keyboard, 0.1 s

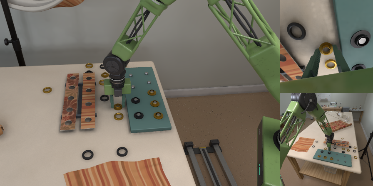R -69 779 874, 0 100 0, 99 0 13, 38. Base. Camera 784, 2 62 78, 100 -4 0

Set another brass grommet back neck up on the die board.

> x20
